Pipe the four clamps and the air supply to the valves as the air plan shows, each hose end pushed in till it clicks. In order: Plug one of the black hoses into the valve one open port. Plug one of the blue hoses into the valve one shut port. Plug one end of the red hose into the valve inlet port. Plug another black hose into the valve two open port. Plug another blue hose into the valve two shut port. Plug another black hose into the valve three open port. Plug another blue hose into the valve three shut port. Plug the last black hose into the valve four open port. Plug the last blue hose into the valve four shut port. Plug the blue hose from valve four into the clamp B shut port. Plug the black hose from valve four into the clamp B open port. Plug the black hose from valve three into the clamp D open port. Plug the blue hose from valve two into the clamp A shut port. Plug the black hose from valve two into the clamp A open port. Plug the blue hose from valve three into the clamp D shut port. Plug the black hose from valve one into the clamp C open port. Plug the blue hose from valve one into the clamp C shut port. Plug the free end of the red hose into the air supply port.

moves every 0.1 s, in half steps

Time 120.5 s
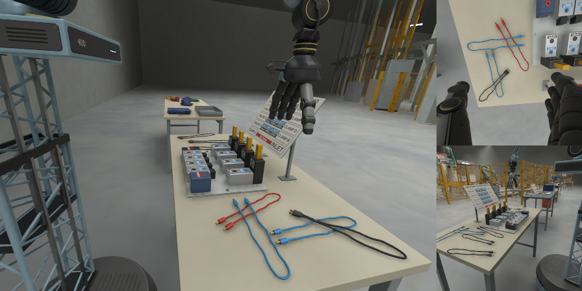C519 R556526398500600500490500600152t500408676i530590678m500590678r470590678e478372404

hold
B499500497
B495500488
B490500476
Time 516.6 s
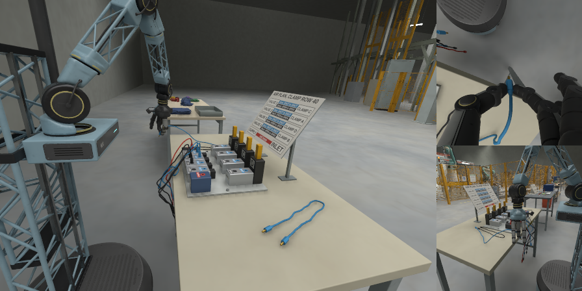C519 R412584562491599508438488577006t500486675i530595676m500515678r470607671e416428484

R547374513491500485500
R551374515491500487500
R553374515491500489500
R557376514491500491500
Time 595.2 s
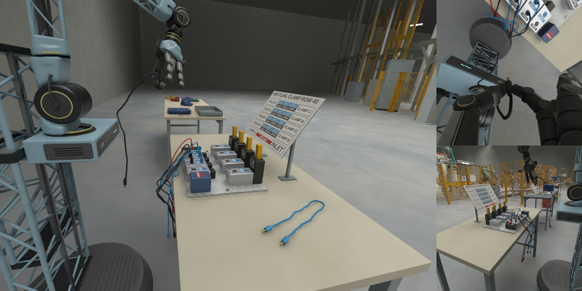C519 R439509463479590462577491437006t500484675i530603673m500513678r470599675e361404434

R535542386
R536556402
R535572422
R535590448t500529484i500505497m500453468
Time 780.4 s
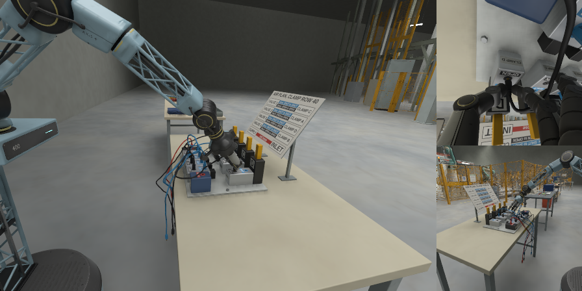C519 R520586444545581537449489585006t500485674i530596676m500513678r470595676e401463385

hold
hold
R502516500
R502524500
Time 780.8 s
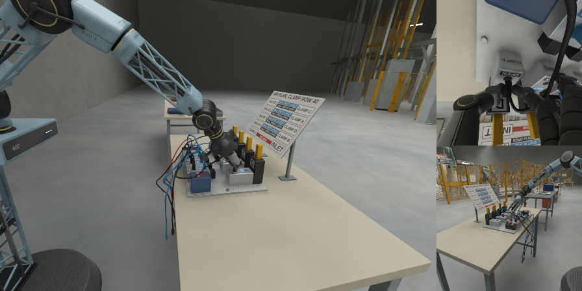C519 R520586444545581537449489585006t500485674i530596676m500513678r470595676e401464385

R502528500
R502532500
R502530502
R502532502
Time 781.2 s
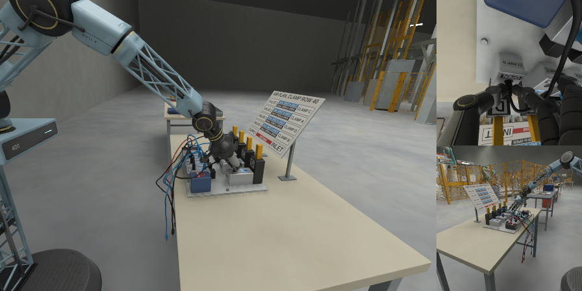C519 R520588444546581538448489585005t500485674i530596676m500514678r470595676e401465384

hold
hold
hold
R500518504
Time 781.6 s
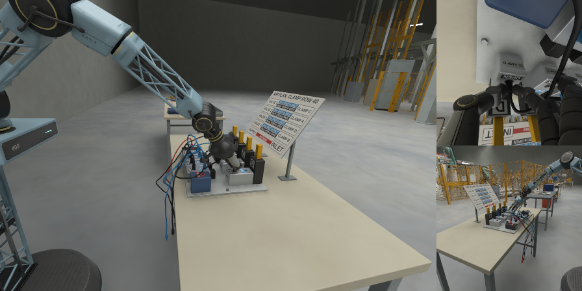C519 R520588444546580538448489585005t500486673i530596676m500514678r470595676e401465384

R500506504
R502500504
R502496502
R502496504
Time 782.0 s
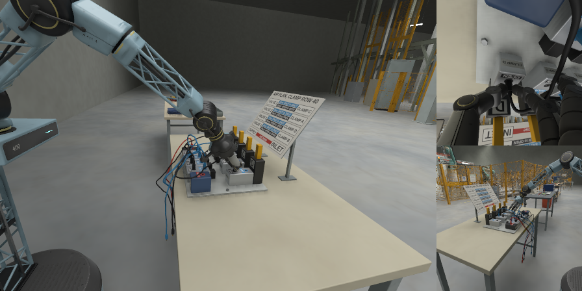C519 R520588444545581538449489585005t500485674i530596676m500514678r470595676e401465385

hold
hold
R500500500
hold
hold
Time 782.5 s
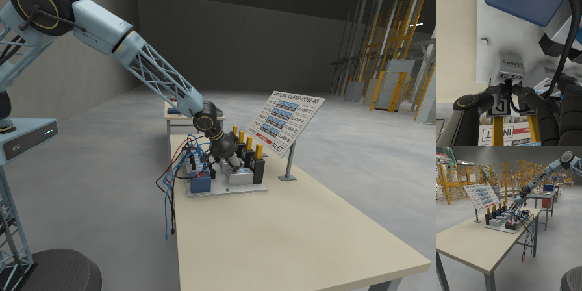C519 R520588444545581538449489585005t500485674i530596676m500514678r470595676e401465385

hold
R500498502498500500500i500499500
R500496504496502500500t500523489i500504497m500460476r500505497
Rt500506497i500516491m500483491r500517491
R498492502498502502500t500492501i500522487m500505499r500524485
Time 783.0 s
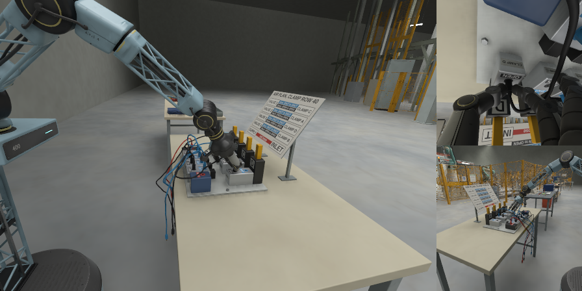C519 R520588444545582536449490586006t500485674i530598675m500514678r470597675e401463387

R496480500496502502500t500489502i500521486m500510500r500520487
R492466497496500502500t500489501i500515488m500511500r500515489
R483446485t500494501m500510501
R476430471498500502500m500509501
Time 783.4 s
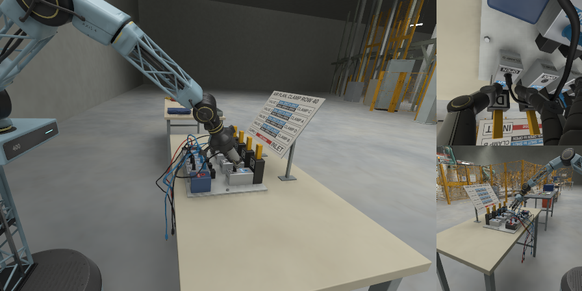C519 R518581443544583534450491586025t500474676i530623658m500522677r470624658e398458389

R467414450
R462408432500500502500t500501500r500502498
R456416409m500498500
R451426395502498504500m500496500
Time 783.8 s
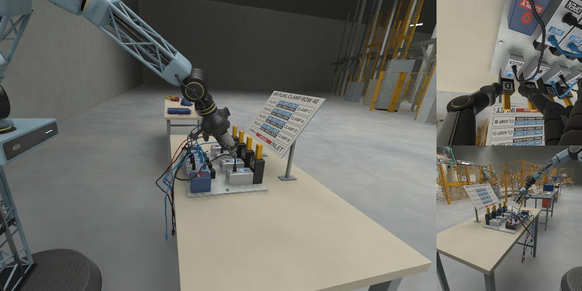C519 R510562429544584533450492586030t500474676i530625656m500528678r470623659e384445380

R451436393504498502500e427464433
R453446397504498500500e432472434
R465460420504498496500m500499500e444484441
R475476448506498496500
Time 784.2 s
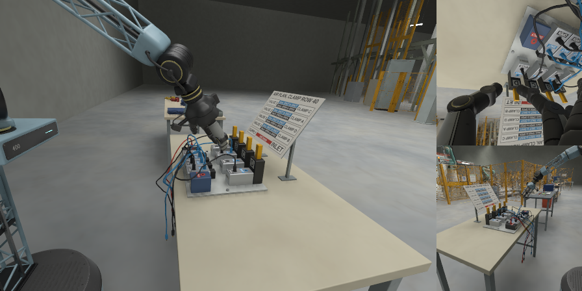C519 R501551410544583535449490586027t500474676i530625656m500524678r470623659e370439367

R488488475
R497496492502500500500
hold
hold
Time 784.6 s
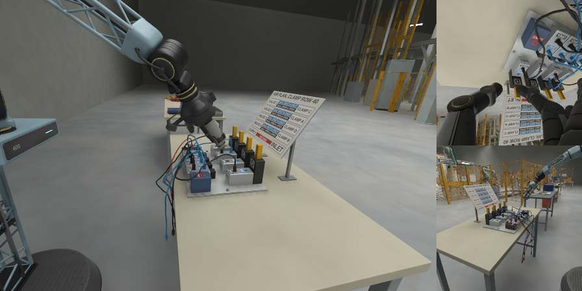C519 R499549405545581537449489585026t500474676i530625656m500524678r470623659e367439363

hold
hold
R500500500
hold
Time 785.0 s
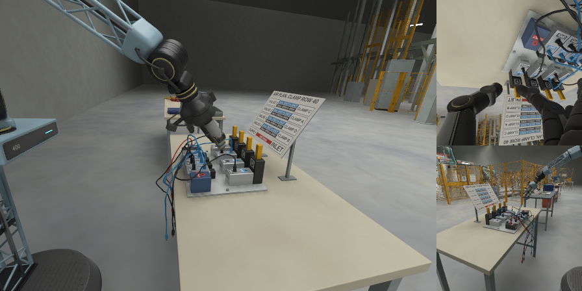C519 R499549405545581537449489585026t500474676i530625656m500524678r470623659e367439363

R500500498
hold
hold
hold
R482500505494502504500
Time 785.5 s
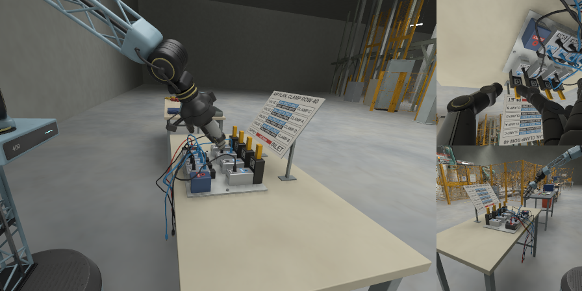C519 R499549405545581537449489585026t500474676i530625656m500524678r470623659e367439363

R461500511489506509500
R429496519485510513500
R403496522483510515500
R385498523481510515500
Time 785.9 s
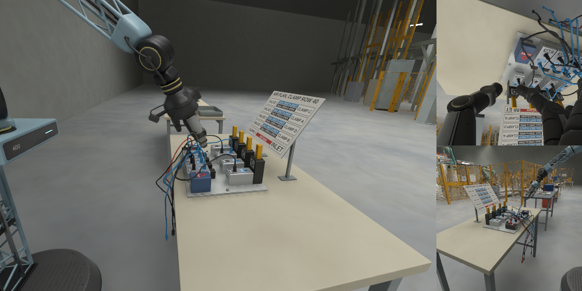C519 R482549408539588525455495589026t500474676i530625656m500524678r470623659e360428376

R379498526483512515500
R377498526485512515500
R377498524487512515500
R377500526489510515500
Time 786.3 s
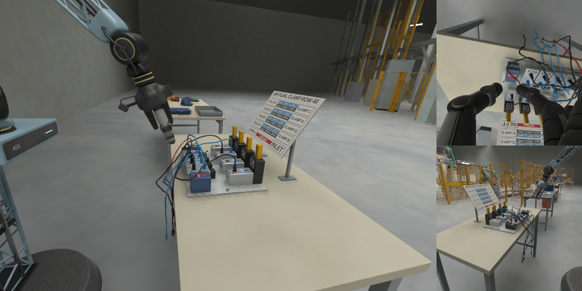C519 R456549414533594513464500593026t500474676i530625656m500524678r470623659e344415394

R382506532491508515500
R394522537493508512500
R407538548497508512500
R420558561499508512500
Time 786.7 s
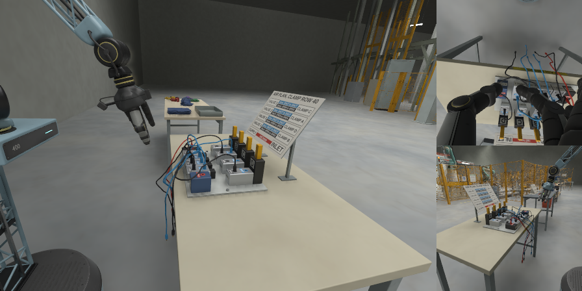C519 R434555423526596507470501595026t500474676i530625656m500524678r470623659e332409404

R430570569501506512500
R440574570501506512500
R446568564499506512500
R455550549499506510500
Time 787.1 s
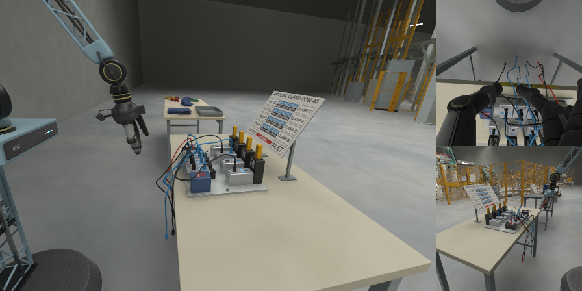C519 R421570437518598505474499597026t500474676i530625656m500524678r470623659e339411410

R472532532498504506500
R487516515
hold
hold
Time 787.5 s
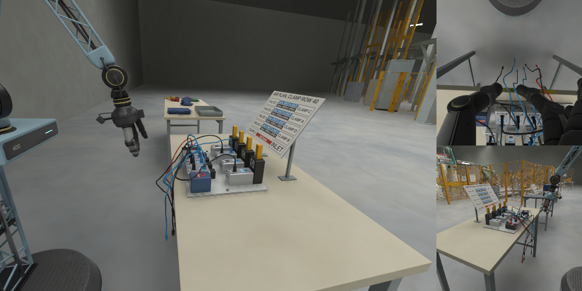C519 R418573440517598505476500597026t500474676i530625656m500524678r470623659e342412412

hold
hold
R496514504502500502500
R493532509504500502500
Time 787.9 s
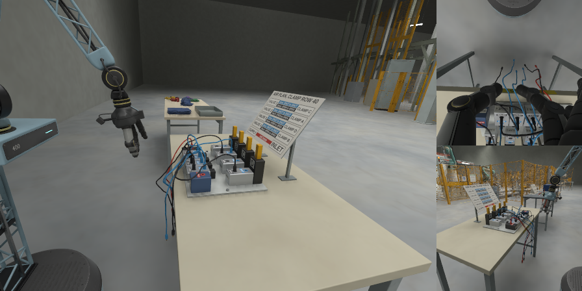C519 R418575440516599506476498597026t500474676i530625656m500524678r470623659e343413412

R489558517508500501500
R484582525510502501500
R480602529512502503500
R478612533512502503500
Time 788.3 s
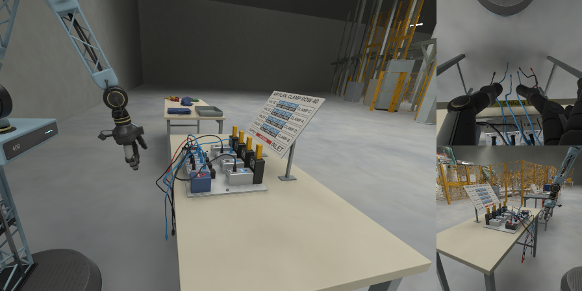C519 R415590445515598512477492597026t500474676i530625656m500524678r470623659e359420412

R476616534512504501500
R476614536510504499500
R484610535508504497500
R494606532506504494500
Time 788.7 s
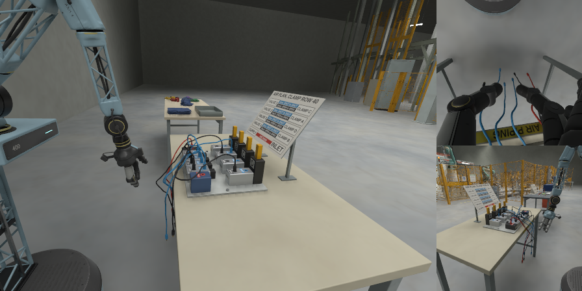C519 R411618454515597519480484597026t500474676i530625656m500524678r470623659e381436420

R512604531503504490500e581590579
R536600532501506484500e573596581
R558596530501508480500e566600584
R578592531500508476500
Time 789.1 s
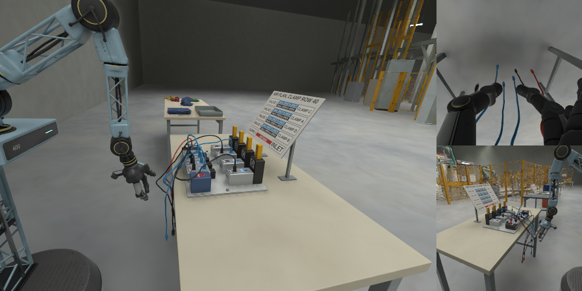C519 R420640461526595520483485597026t500474676i530625656m500524678r470623659e398456437

R590590530500508474500
R592588530500508472500
R588582526498508474500
R578572525498508476500r500503497
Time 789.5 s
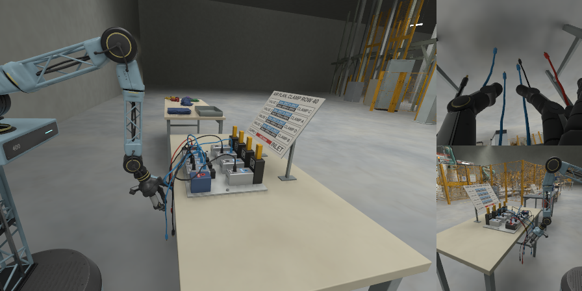C519 R439658467543589517486488598026t500474676i530625656m500524678r470623659e407479453

R561556520497508480500r500504496e510576559
R543538513495508484500e501552550
R525520508495506490500r500505495e496530536
Rr500505494e495512520
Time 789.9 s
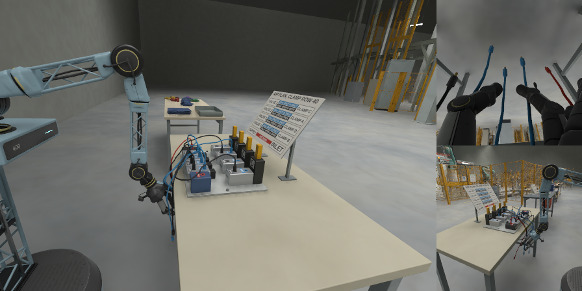C519 R447665469551585513489491599026t500474676i530625656m500524678r470624658e408491462

Rr500505494
Rr500504495
Rr500504495
Rr500504494
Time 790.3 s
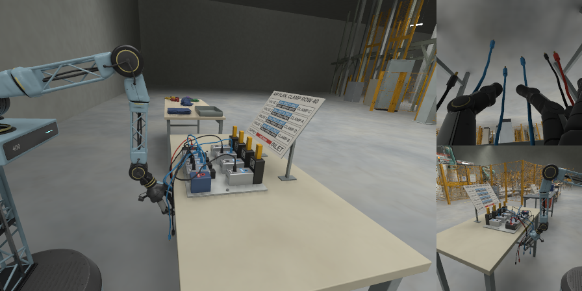C519 R447665469552585513489491599026t500474676i530625656m500524678r470623658e408491463

Rr500505493
Rr500505493
Rr500506491
Rr500507490
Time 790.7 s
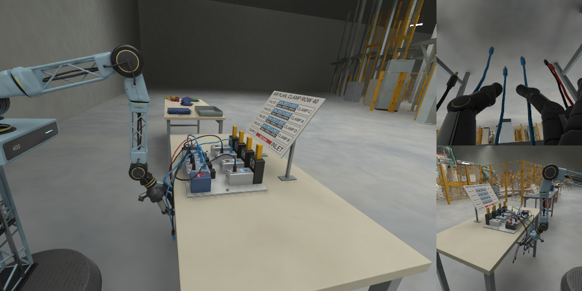C519 R447665469552585513489491599026t500474676i530625656m500524678r470624657e408491463

Rr500508489
Rr500508489
Rr500508489
Rr500507489
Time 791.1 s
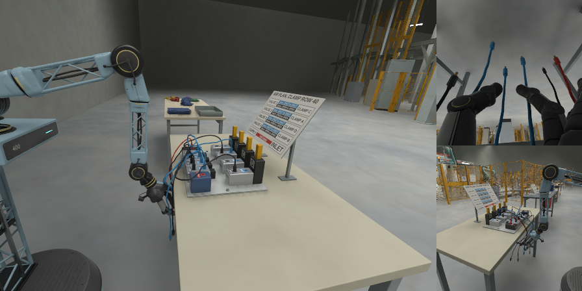C519 R447665469552585513489491599026t500474676i530625656m500524678r470629652e408491463

Rr500507490
Rr500506490
Rr500505491
Rr500505492
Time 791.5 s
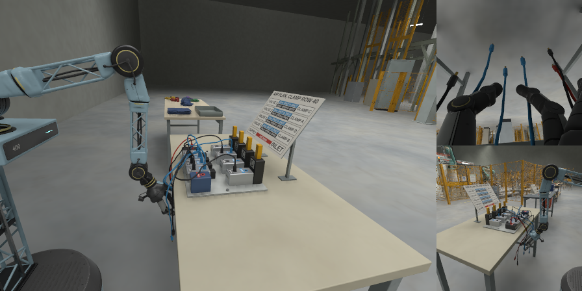C519 R447665469552585513489491599026t500474676i530625656m500524678r470632649e408491463

Rr500504493
Rr500504493
Rr500503493
Rr500503494
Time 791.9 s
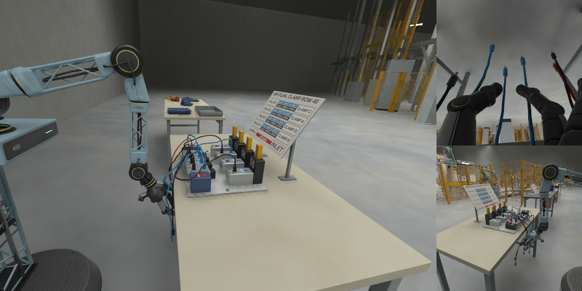C519 R447665469552585513489491599026t500474676i530625656m500524678r470632649e408491463

Rr500503494
Rr500503494
Rr500503494
Rr500503494
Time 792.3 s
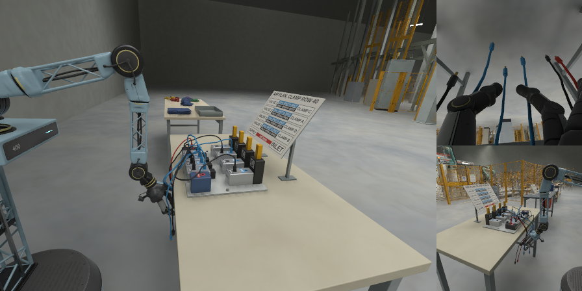C519 R447665469552585513489491599026t500474676i530625656m500524678r470631650e408491463

Rr500503494
Rr500503494
Rr500503494
Rr500504493
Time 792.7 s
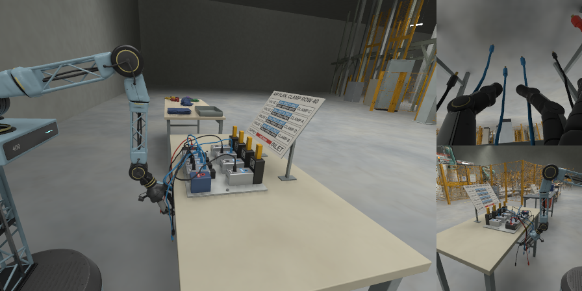C519 R447665469552585513489491599026t500474676i530625656m500524678r470631651e408491463

Rr500504493
Rr500504493
Rr500504493
Rr500504493
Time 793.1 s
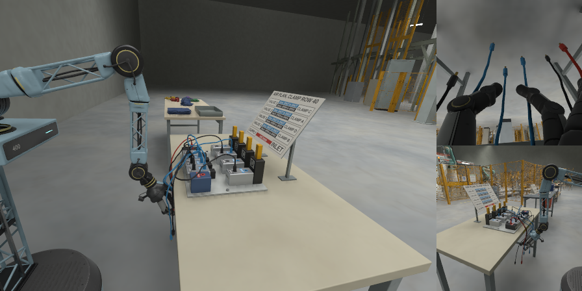C519 R447665469552585513489491599026t500474676i530625656m500524678r470631651e408491463

Rr500504493
Rr500504493
Rr500504493
Rr500504492
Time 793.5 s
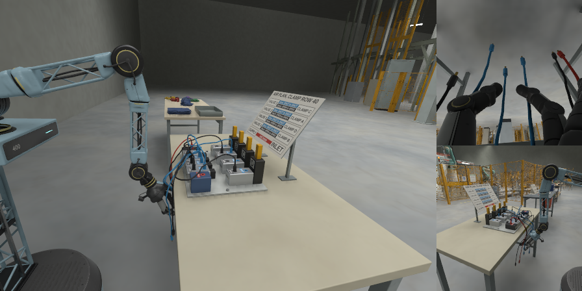C519 R447665469552585513489491599026t500474676i530625656m500524678r470631651e408491463

Rr500504492
Rr500504492
Rr500504493
Rr500504493
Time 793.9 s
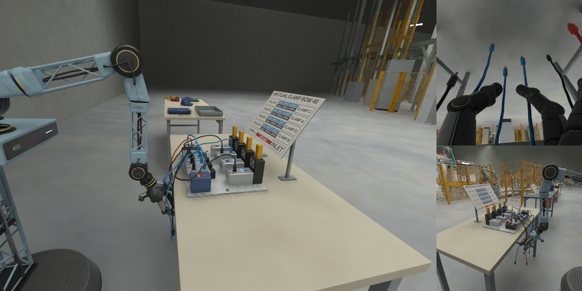C519 R447665469552585513489491599026t500474676i530625656m500524678r470631650e408491463

Rr500504493
Rr500504493
Rr500504493
Rr500504493
